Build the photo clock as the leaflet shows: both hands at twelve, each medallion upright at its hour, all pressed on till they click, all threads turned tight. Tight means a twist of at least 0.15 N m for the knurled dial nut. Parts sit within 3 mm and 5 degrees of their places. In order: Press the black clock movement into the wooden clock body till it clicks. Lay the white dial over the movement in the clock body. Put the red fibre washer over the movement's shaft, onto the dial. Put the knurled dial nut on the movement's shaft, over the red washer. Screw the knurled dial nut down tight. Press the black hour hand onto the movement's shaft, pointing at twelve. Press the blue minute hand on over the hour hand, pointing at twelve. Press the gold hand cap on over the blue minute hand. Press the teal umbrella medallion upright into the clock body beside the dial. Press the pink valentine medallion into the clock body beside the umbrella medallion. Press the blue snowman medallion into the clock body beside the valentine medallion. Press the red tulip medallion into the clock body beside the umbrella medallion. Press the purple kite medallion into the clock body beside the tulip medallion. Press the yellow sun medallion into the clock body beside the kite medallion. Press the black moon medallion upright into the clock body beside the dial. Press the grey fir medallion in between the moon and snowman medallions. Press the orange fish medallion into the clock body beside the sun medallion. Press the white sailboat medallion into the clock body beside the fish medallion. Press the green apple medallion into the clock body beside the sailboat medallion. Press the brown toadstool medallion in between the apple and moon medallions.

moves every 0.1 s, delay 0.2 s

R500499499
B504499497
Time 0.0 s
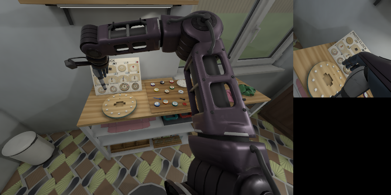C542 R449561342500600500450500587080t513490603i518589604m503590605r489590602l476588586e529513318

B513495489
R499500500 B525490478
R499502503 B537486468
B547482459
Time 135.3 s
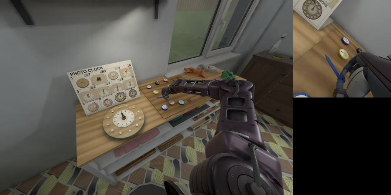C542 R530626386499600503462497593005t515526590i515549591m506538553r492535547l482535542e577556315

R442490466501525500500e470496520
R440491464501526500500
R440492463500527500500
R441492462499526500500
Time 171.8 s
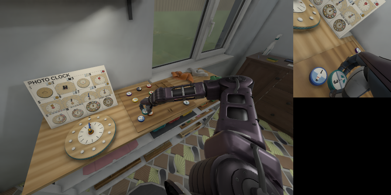C542 R489619347500600500424500566039t513512605i520564605m505564605r492534548l482534543e569552320

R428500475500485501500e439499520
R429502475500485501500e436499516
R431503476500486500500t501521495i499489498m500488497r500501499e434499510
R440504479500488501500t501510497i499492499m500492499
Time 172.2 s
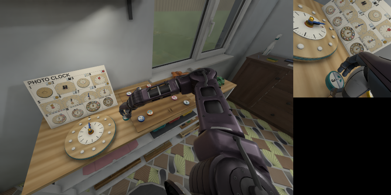C542 R461618337500600500413500549013t513529602i519555604m505555603r492535547l482535543e544550328

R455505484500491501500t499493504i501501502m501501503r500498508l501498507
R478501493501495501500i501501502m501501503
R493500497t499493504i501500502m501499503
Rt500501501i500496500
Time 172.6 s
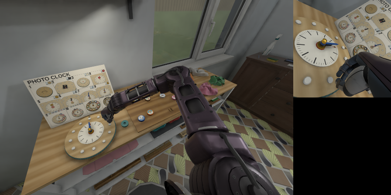C542 R443620331500600500407500537010t513530603i520552605m505552605r492533553l482533548e528551330

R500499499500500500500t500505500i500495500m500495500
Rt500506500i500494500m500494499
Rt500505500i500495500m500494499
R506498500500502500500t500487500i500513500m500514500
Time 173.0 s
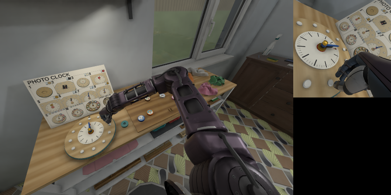C542 R443620331500600500407500537003t513532605i520547606m506546605r492533555l482533550e527551330

R517495502500504500500t500473500i500526500m500526500
R532491506500508500500i501525500
R548487510500512500500i500515499m499515499
R560486512500515500500e558492492
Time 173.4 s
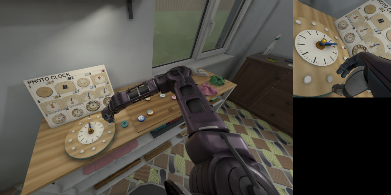C542 R449618333500600500409500542042t513512605i520567606m506566605r492533555l482533550e534550330

R565486513500516499500m500503500
R567488513500516499500
R567490513500516499500
R567493513500516499500e560502472
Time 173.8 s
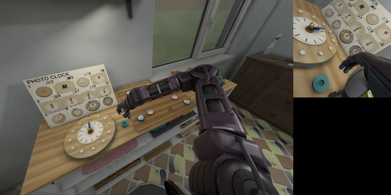C542 R473612338499600500420499559054t513506605i520572605m505572605r492533555l482533550e556548325

R564496513500516499500e555505469
R555498511500514499500e543505471
R539500507500510499500
R522499504500506499500
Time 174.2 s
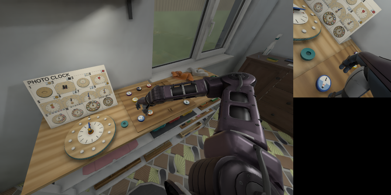C542 R498611343499600500434499575054t513506605i520572605m506573605r492533555l482533550e578550314

R510500502
hold
hold
hold
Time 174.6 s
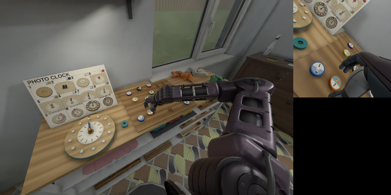C542 R504611345500600500438500578054t513506605i520572605m506573605r492533555l482533550e582551310

R488498499500505500500
R474497498500511500500
R454496496500518500500
R442497495500524500500
R436499495500526500500e417486536
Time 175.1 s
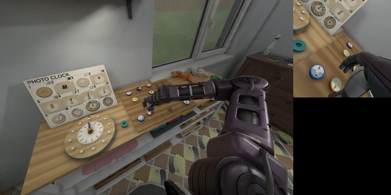C542 R498610344500600500446500584054t513506605i520572605m506573605r492533555l482533550e572549317

R438501494500526500500e413481527
R451502495501520500500e425478514
R467502495501514500500e446483505
R484501498501507500500
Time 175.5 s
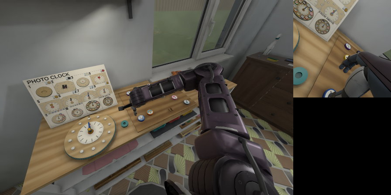C542 R475610342500600499476501597054t513506605i520572605m506573605r492533555l482533550e541543328

hold
hold
hold
hold
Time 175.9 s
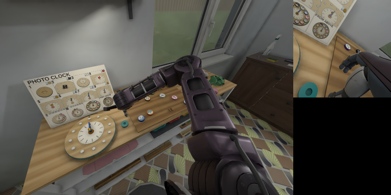C542 R469611342500600500485500599054t513506605i520572605m506573605r492533555l482533550e534541328

Ri499501500m500499500
Rt500496500i498505501m499491498
Rt500490500i496511500m499472483
Rt500486499i495514499m499467467
Rt500487499i495511498m500476465
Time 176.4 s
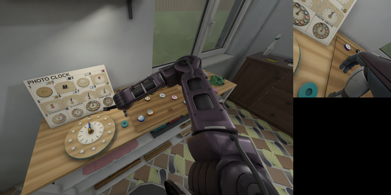C542 R469611342500600500485500599054t513504605i519576606m505567604r492533555l482533550e534541329

Ri498506499
Ri498501499m501498489
Rm500500494
hold
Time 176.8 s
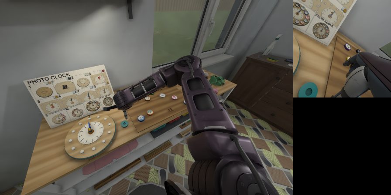C542 R469611342500600500485500599060t513490603i514589604m505537567r492533555l482533550e534541329

R499500498t500509501i499492501
R497505496501496494500t500516501i500489501e487494499
R494511493503491488500i500490501e474488498
R491516491504487483500t500505500i500492501e460484495
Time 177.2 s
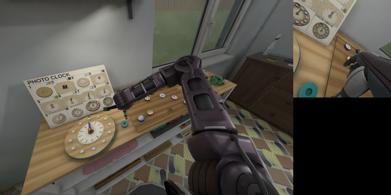C542 R469611342501600500485500599054t513494604i513584604m505537562r492533555l482533550e533540328

R491518490505486482500t500504500i500493501e458490494
R491518490506486481500t500501500i500497500e457497493
R492518489507486481500e458503492
R492519489508485482500e455500488
